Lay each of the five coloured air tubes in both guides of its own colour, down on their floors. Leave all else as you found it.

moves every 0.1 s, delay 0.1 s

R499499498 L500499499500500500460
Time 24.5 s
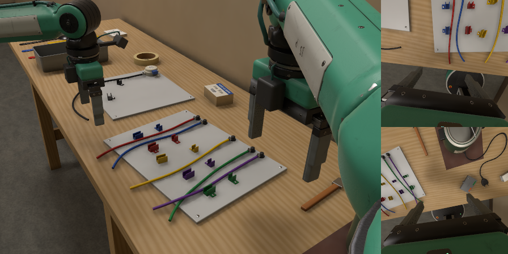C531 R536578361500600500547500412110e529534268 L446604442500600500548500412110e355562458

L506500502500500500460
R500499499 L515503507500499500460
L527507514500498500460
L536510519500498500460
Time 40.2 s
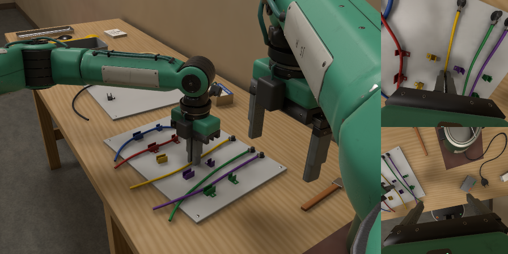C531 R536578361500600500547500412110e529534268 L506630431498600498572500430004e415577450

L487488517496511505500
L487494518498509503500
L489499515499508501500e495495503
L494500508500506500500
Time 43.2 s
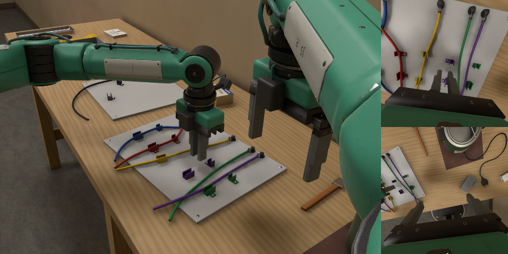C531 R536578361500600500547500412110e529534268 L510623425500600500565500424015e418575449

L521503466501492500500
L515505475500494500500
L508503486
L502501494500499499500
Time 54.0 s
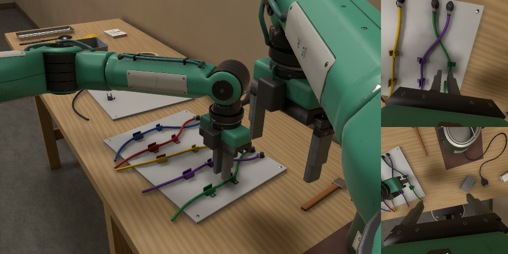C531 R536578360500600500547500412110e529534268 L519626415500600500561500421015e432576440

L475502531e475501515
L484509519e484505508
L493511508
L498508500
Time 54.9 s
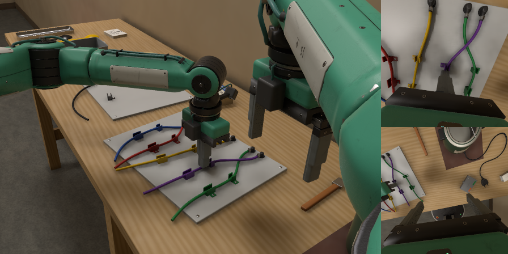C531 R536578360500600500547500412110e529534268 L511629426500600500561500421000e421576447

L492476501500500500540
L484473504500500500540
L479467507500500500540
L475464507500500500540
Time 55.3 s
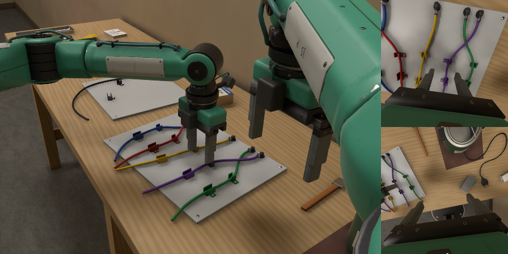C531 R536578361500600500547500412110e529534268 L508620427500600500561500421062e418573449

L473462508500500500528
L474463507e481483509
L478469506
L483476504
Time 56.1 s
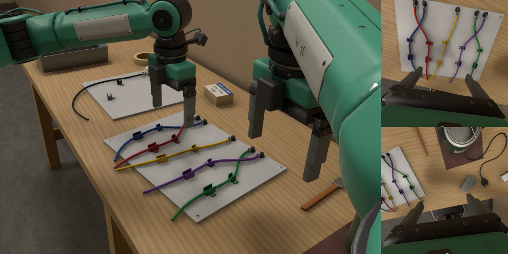C531 R536578361500600500547500412110e529534268 L493599432500600500561499421109e405564455

hold
hold
hold
hold
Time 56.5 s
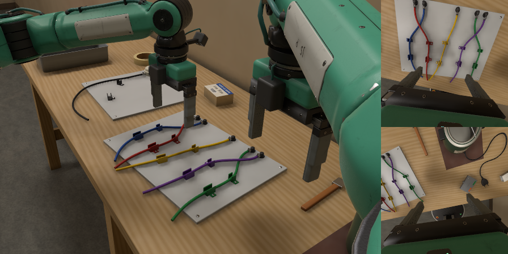C531 R536578361500600500547500412110e529534268 L493599432500600500561500421109e405564455

hold
hold
hold
hold
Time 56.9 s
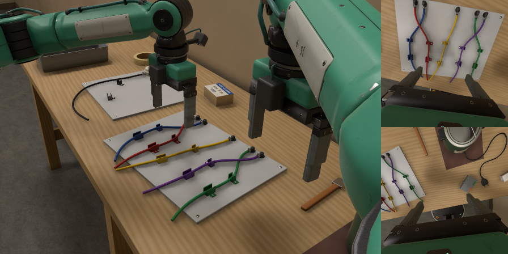C531 R536578361500600500547500412110e529534268 L493599432500600500561500421109e405564455

done
